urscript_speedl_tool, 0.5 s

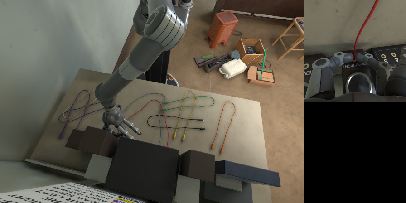R -202 820 176, 7 82 -56, 96 -21 -19, 4, tips 0 -17 158, 30 125 156, 0 10 161, -30 122 159. Base. Camera 863, 0 90 43, 100 0 0

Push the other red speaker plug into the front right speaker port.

speedl(in_tool([-0.009, 0.002, 0.004, -0.02, -0.01, -0.02]), a=5)
rq_move(255)
set_thumb([0.000, 0.000, 0.000])
set_index([0.000, 0.000, 0.000])
set_middle([0.000, 0.000, 0.000])
set_ring([0.000, 0.000, 0.000])
set_base([0.000, 0.000, 0.000])
